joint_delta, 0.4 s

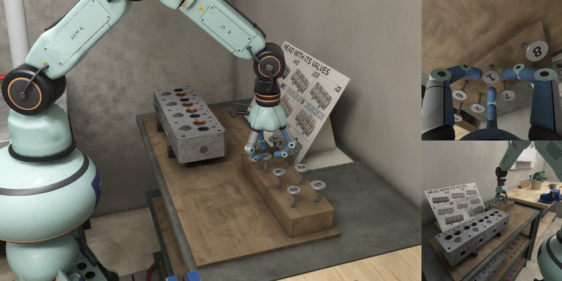R joints 19 38 88 3 50 -47, 526 -181 112, 0 1 -100, 90 44 0, 37, tips 0 -26 132, 23 14 131, -23 13 131. Torso joints 313. Base. Camera 147 -1128 681, 21 86 -45, 97 -26 -4

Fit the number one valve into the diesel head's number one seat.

R501507504501488498490t500504501i495497501m505497501 B500500500
